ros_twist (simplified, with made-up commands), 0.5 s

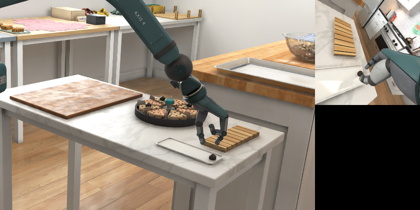R 343 -620 59, -2 -1 -100, 43 -91 0, 14, tips 15 26 124, 15 68 125, 6 44 74. Base. Camera -882 -834 534, 91 28 -30, 32 -94 8

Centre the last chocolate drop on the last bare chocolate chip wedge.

twist: {linear: {x: -0.004, y: -0.013, z: 0.000}, angular: {x: -0.07, y: 0.12, z: 0.17}}
gripper: {position: 0.014}
thumb: {thumb_x: 0.000, thumb_y: 0.000, thumb_z: 0.000}
index: {index_x: 0.000, index_y: 0.000, index_z: 0.000}
middle: {middle_x: 0.000, middle_y: 0.000, middle_z: 0.000}
cmd_vel: {linear: {x: 0.000, y: 0.000}, angular: {z: 0.000}}
